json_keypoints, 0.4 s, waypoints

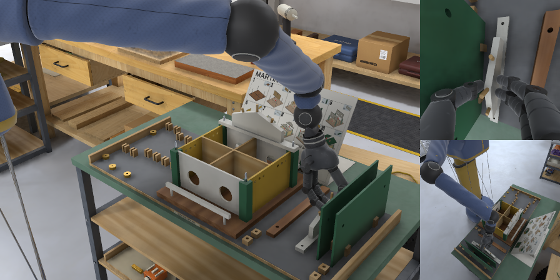R 803 -649 91, 3 -36 -93, -8 93 -36, 23, tips 0 -23 176, 15 22 178, -15 22 178. Base. Camera -241 -1312 968, 58 65 -49, 73 -68 -3
{"arm": {"points": [799.7, -606.3, 203.2, 804.5, -669.1, 98.8, 801.0, -629.3, 83.5], "thumb": [0.0, -23.2, 176.2], "index": [15.2, 22.3, 177.8], "middle": [-15.2, 21.8, 178.2]}, "base": [0.0, 0.0, 0.000]}

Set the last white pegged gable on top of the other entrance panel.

{"arm": {"points": [799.9, -606.3, 202.9, 804.4, -664.3, 96.7, 801.7, -634.1, 85.1], "thumb": [0.0, -21.1, 176.3], "index": [15.2, 14.9, 177.8], "middle": [-15.2, 17.4, 177.4]}}
